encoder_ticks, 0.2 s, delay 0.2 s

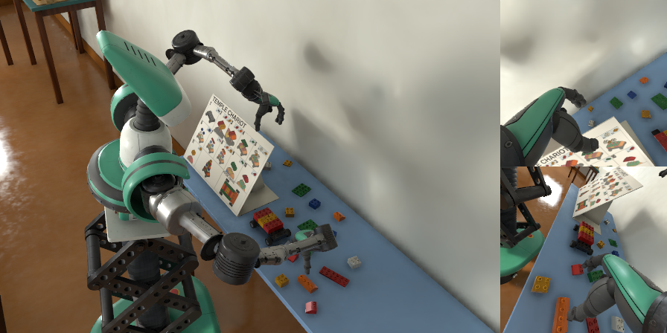R joints 99 68 -113 94 128 -57 -82, 455 -272 78, 0 -1 -100, 1 100 -1, 89, tips 15 -5 124, 24 99 126, 6 99 125, -10 40 66, -21 39 60. L joints 125 46 -96 121 77 -94 91, 460 119 333, -1 0 -100, -95 -31 1, 74, tips 15 -2 124, 24 -91 125, 7 -91 125, -10 -41 66, -22 -40 59. Torso joints 245. Base. Camera -26 -1215 1285, 24 74 -63, 96 -28 3
3175,2821,757,3116,3510,1401,1114,89,15,-5,124,24,99,126,6,99,125,-10,40,66,-21,39,60,3467,2567,957,3427,2926,981,3086,74,15,-2,124,24,-91,125,7,-91,125,-10,-41,66,-22,-40,59,245,0,0,2048

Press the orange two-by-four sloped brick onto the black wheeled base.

3092,2727,793,2894,3553,1205,801,89,15,-6,124,24,98,126,6,99,125,-10,40,65,-21,39,60,3467,2568,957,3427,2926,981,3086,74,15,-2,124,24,-91,125,7,-91,125,-10,-41,65,-21,-40,58,245,0,0,2048
